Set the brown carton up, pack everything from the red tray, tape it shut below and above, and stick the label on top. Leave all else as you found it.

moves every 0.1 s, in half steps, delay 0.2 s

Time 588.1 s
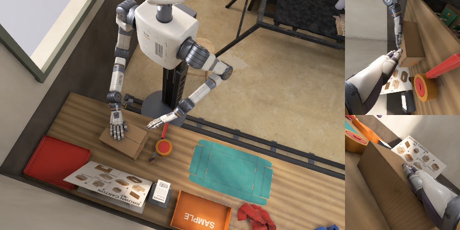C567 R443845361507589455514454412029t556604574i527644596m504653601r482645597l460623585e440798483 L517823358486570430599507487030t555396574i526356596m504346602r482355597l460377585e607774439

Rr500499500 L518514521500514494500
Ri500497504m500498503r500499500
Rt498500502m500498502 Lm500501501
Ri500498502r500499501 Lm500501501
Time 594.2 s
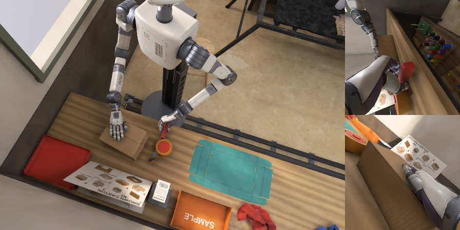C567 R443845361507589455514455412031t556603574i527644596m505654601r482645597l460623585e440799483 L514850365483570431597500476020t515475624i521440626m504440626r488440622l472438609e606778430

Rt499499502i500496504r500499501 Lt505457480i499520491m501511495r500506498
Lt505460481i499521491m501511495r500506498
Rt499500502i500496505r500499501 Lt505460481i499523490m500513495r501508497l500502500
Rt499500501i500496505m500498502
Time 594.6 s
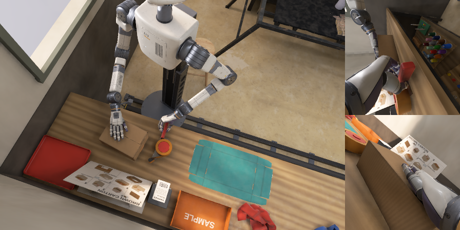C567 R443845361507589455514455412030t556603574i527643597m504653601r482645597l460623585e440799483 L514850365483570431597500476016t515471624i520440625m504439625r487440622l472442609e607778430

Rr500499501
Ri500497503m500498503
Ri500498503
L500500497
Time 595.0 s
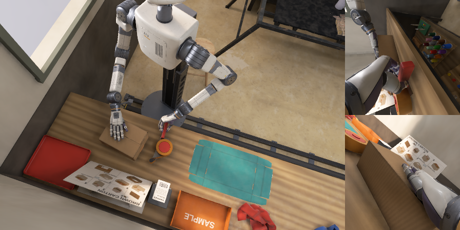C567 R443845361507589455514455412029t556604574i527643598m504653602r482645598l460623585e440799483 L514850365483570431597500476016t515471624i518440625m503440625r488440622l472444609e607778430

Rt499499502i500498503m500498502 L500486497
Ri500498502m500499501 L499466496e502494517
L498444491
L497424487
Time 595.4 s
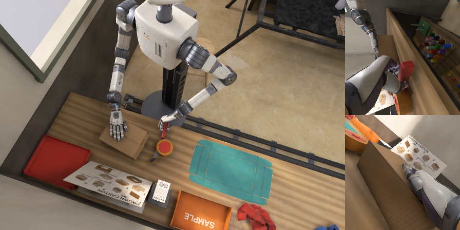C567 R443845361507589455514455412029t555604574i527643598m504653602r482644598l460623585e440799483 L514848365483571431597500476016t517471624i518440625m503441625r488442621l472444609e607777431

L496416483t501461481i502525489r500502499
Ri500499501r500501500 L494420481t498461481i502525489m501509496r500502500
Rt500500501i500499500 L492420475e496502501
L491420471e493508492
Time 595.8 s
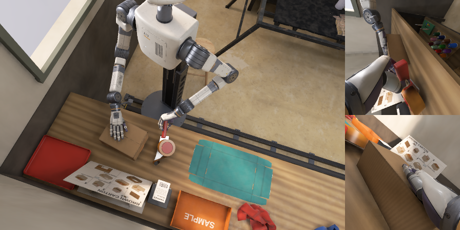C567 R443845361507589455514454412029t555604575i527643598m504653602r482644598l460623585e440798483 L514832362483571432597500476014t521470624i517439625m503443625r488447620l472444609e609775433

Ri501499500r500500499 L490422467t495463481i502527488m501509495r500502500e495512478
Rt499500500i501499499r500501498 L490426461500500497500e494514463
Rt501500500i501499499m500499501 L488430455509500498500t494463482e489520435
Rt501500500i501500498r500501499 L484432448519500494500t493464482r500502499e485522402
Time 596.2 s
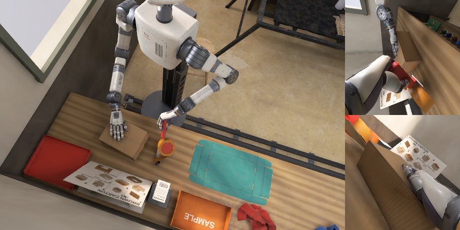C567 R443845361507589455514454412029t555604575i526643598m504653602r482645598l460623585e440799483 L512815356483571432597500476014t521469624i518438626m503442625r488448620l472444609e608777428

Rt501500500i501501497 L483442443529500491500e477520372
Ri501502496r500501498 L485448439539500490500e470508352
Rt501499500i501502495m500499501 L485456439545498488500t495464482m501512494r500501500e462496348
Ri501503494 L483462441549498487500e454484358
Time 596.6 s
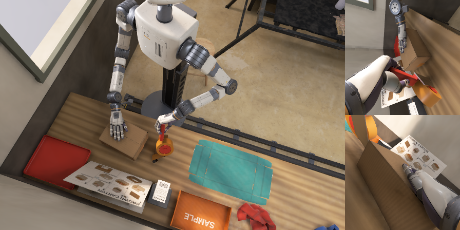C567 R443846361507589455514455412029t556604574i527643597m504653602r482645597l460623585e440799483 L509803345486583445597500476015t518469624i518438626m503440626r488449620l472444609e604780402

Rt501499501i501503494 L484464442549500487500e447478371
Rt500500501i501503493r499501498 L483462446546502486500m502514493r500499500e442476386
Rt499500501i500503494 L473450457538506483500
Rt499499501i500500499 L458438467527510482500
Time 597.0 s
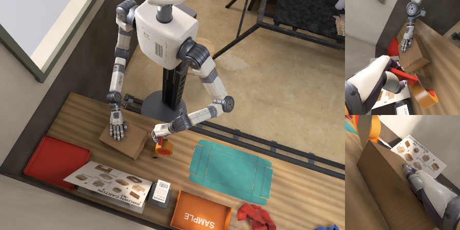C567 R443845361507589455514455412031t556604574i527645595m505654601r483645598l460623585e440799483 L507795334495598479597500476016t514469623i519439626m503439626r488449620l472444609e593777374

Rt500499501i499497504r500501498 L435444480512520477500t503462482i501523489r501503499
Ri499498504r500501497 L417458492498528473500
Rt499499502i499497504m500498502r500501496 L422472498493528477500t507462482i501521490e409460431
Rr499502495 L442484500491520484500e435466455
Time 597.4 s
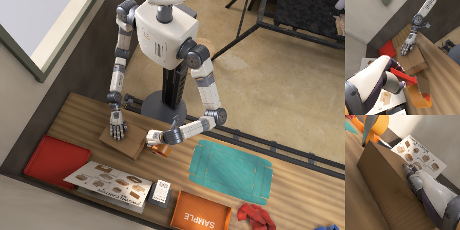C567 R443845361507589455514455412030t555604574i527645594m504654601r482645598l460623585e440799483 L497785329509600496593490465016t509471623i519442625m506438626r488448620l472444609e573769353

Rt499499502r499502494 L472492498495510491500t509461482m499515493e465484480
Rm500498503r500500499 Lt509460481i503522490r500501500
Rt500499502i500499502r500498503
Rr501497506 Li502522490m501513494r500498501
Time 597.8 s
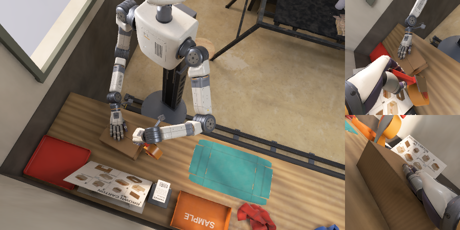C567 R443845361507589455514455412030t554604574i527645595m504654601r482647592l460623585e440799483 L487782328519598490586479454016t510471624i517442624m504439625r488450620l472444609e564765347

Rm500497503r500498504 Lt507460481i498519492r500497501
Ri500497503
Ri500498503 L498496501t508460481i500520491m500514494r499500500
Ri501497503m500497503 Li501522490r500502499
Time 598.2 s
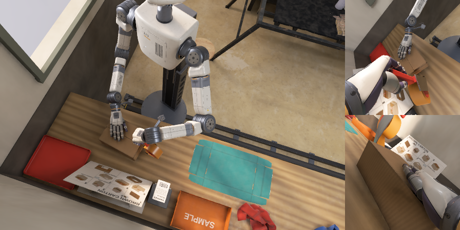C567 R443845361507589455514455412030t555604574i527645595m504654601r482645597l460623585e440799483 L487782329518598490586479454016t511471624i519441625m505439625r488449620l472444609e564765348

hold
Ri501499501 Lt508460481i496517493r501500500
Ri500498503m500497504r501499501 L499498498
Lt510460480m499515493r500500501
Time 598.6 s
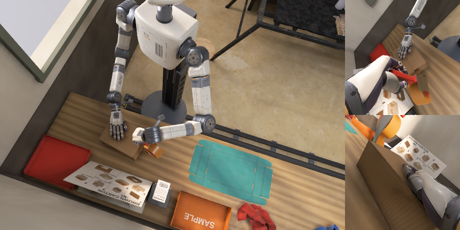C567 R443845361507589455514454412030t555604574i527644596m504653602r482645597l460623585e440799483 L487782329518598490586479454016t512471624i526443625m505439625r488450620l472444609e564765347

Ri500498502r501499502 Li496519491r500501500e509486492
Rt499499501i500495505 L499498498499502498500e526462481
Li496521491m501513494r499497501e535446473
Ri500498502m500498503r500500501 Le535440473
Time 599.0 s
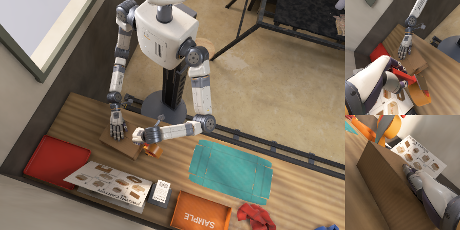C567 R443845361507589455514454412030t555604574i527644597m504653602r483645597l460623585e440798483 L487782329518598490586479454016t515471624i525441625m503439625r488450620l472444609e567762346

Rt502499501m500498502r500499501 Le530442477
Rt500500501i500499501m500499501r500498502 Lt508460480i493520491m501514494r500500499e526438478
Rt499500502i500499501m500498502r499500499 Le521442482
Rt498500502 Le518446484
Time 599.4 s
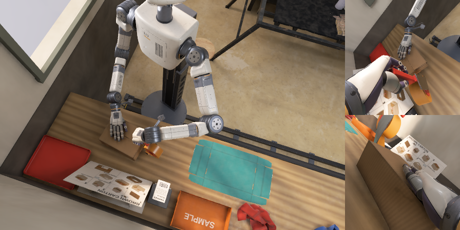C567 R443845361507589455514455412029t554604574i527643598m504653603r483644599l460623585e440799483 L487782329519598490586479453016t515471624i527441625m504439625r487447621l472444609e573749340

Rt495501502m500499500 Li494522490r501502499e514446485
Rt497500501 Le510446487
Rt498499501i500500499m501500499r500502497 Le509448489
Rt499499501m501500499 Le505450490
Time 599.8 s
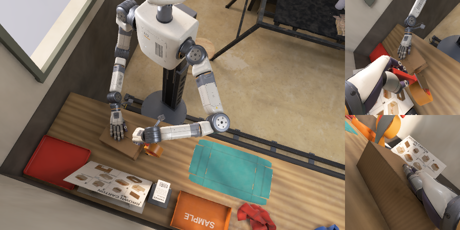C567 R443845361507589455514454412028t553605575i527642598m504652604r482644599l460623585e440798483 L487782329519598490586479453016t517471624i527441625m504440625r488449620l472444609e576737337

Rt497500502m501500499r500502496 Le502448490
Rt498500502i500501500m501500498r500502496 Le502454493
Rm501500497r500502496 Lt508459480i490521490e500454494
Rm501501496r500502496 Le498450494
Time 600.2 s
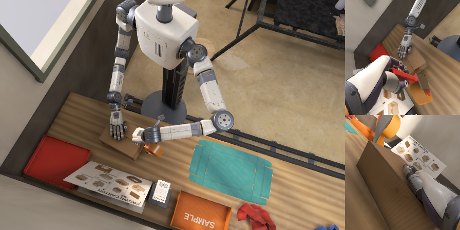C567 R443845361507589455514454412028t551605574i527643597m504652604r482644599l460623585e440798483 L487782329519598490586479453016t517471624i529442625m504439625r489450619l472444609e577727336

Rm501501496r500502495 Li490522489
Ri500499500m501502496r500501498
Ri500499500m500501499r500499502
Rt499500501i500498502m500500501r500499503
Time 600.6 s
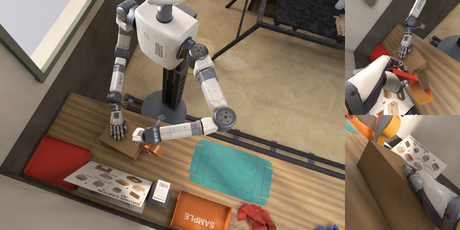C567 R443846361507589455514455412029t551605575i527645595m505654599r482646594l460623585e440799483 L487782329518598490586479454016t518471624i527441625m504440625r489450619l472444609e577721335

Ri500498502m499500502r500498503
R498512501t499499501i500496505m499499503 L499498498
R504512499503498500500t501499501i500498503m499498503r500498502 L503498497499498498500 B500499498
R512512495i500498503m500498503r500498502 L513498494 B501497496
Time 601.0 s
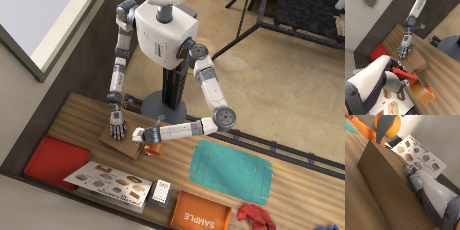C567 R443845361507589455514455412030t551605575i527645594m505655599r482646596l460623585e441799483 L487782329518598490586479453015t521471624i524439626m504442625r489450619l472444609e577721335

R519512491504496502500t499500501i500497504 L522498495500496500500t503460480i496526488m501510495 B502496493
R526512488504494502500t499500501r500498503 L530498492 B502495489
R532512485504494502500t500499501i500496504m500498502 L538498489500494497500 B502493487
R538512480504492502500 L545498488500494497500t502460480i500525489m500508496 B503492485
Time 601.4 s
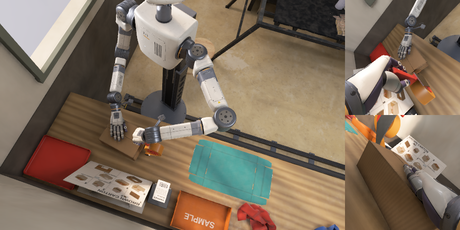C567 R443845361507589455514454412029t551605575i527644596m504654601r482645597l460623585e440799483 L488782329518598490586479454015t521471624i521439626m504443624r489450619l472444609e577721336

R544512481506492500500t501499500i500497504m500498502 L551498488499494498500 B504491483
R548512479506492500500t502499500i500497504 L554498486500492500500t499461480 B504490480
R554512477504490502500i500497504r500499501 L561498485500490500500 B504490479
R556512476503490500500t500499501i500498503 L565498486500490497500 B504490478
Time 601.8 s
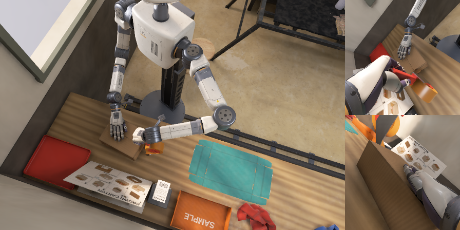C567 R443845361507589455514455412029t551605574i527644597m504654601r483645598l460623585e441799483 L488782329518598490586479454015t522470624i521439626m504443624r489450619l472444609e576720338

R556514476503490500500i500498502 L566498488500492497500t500461480m501509496 B505489478
R559512476504490502500i500497503 L566498488499492498500 B506489478
R557512477504490502500t501499501i500496504m500499502 L565498486499490498500 B506489478
R555514479504490502500t503499501i500498502 L562498486502492499500t500461480 B505490479
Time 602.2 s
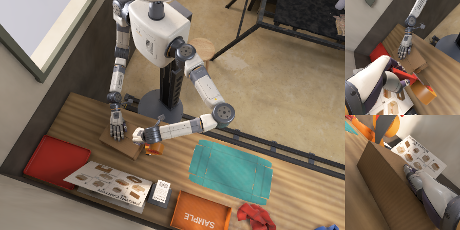C567 R443845361508589455514454412028t551605574i527643597m504653602r483645598l460623585e440799483 L488782329518598490586479454015t520470624i521439626m504442625r489450619l472444609e575719341

R555514479504492502500t502499501i499498502e529500472 L563498488502492499500 B505490479
R551512483504492502500m500499500e529500475 L559498489499492498500 B505491480
R547512484504492502500t500499502m500499501e523498478 L553498491499492498500 B505492482
R541514486503492503500m500499500e516496481 L545498491500494497500 B505493485
